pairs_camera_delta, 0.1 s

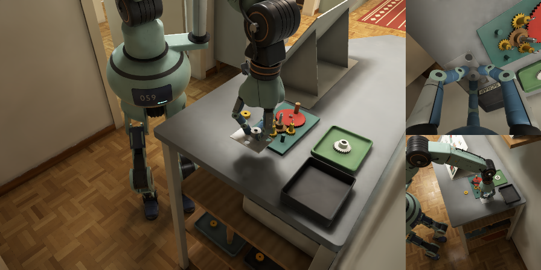R 125 -11 666, 1 75 66, 97 15 -19, 19, tips 0 -17 146, 15 9 146, -15 8 146. Base. Camera 510, -1 -76 -65

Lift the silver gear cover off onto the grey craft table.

position x=-1 y=+32 z=+24 rotation rx=-0.3 ry=-0.1 rz=+0.1 grip=-15 thumb thumb_x=+0 thumb_y=+12 thumb_z=-5 index index_x=-15 index_y=-9 index_z=-9 middle middle_x=+13 middle_y=-7 middle_z=-8 | base forward=+0 left=+0 turn_left=+0.0
